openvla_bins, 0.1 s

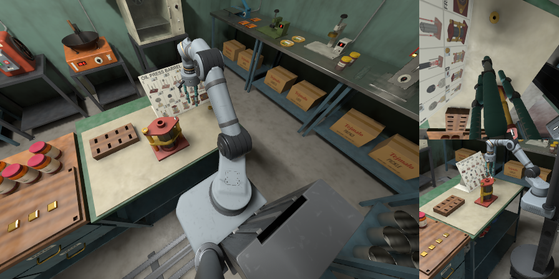R -98 -242 881, 1 56 83, 100 -3 1, 48. Base. Camera 748, 0 -55 -83

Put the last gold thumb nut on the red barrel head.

142 122 142 128 115 109 96 128 128 128
